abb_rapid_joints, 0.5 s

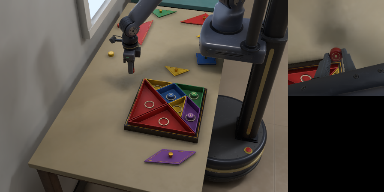R joints -41 57 75 -1 47 34, 451 342 89, 1 -1 -100, 14 -99 1, 29. Torso joints 582. Base. Camera 55 1515 1075, 20 -70 -68, -97 -26 -2
MoveAbsJ [-41.3,57.0,75.4,-0.8,47.5,33.7], vmax, fine, tool0;
g_MoveTo 28.9;
Set_torso [582.2];
Set_base [0.0,0.0,0.0];

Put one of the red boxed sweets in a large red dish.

MoveAbsJ [-54.5,58.5,71.9,-0.5,49.4,45.8], vmax, fine, tool0;
g_MoveTo 27.0;
Set_base [0.0,-0.1,0.0];
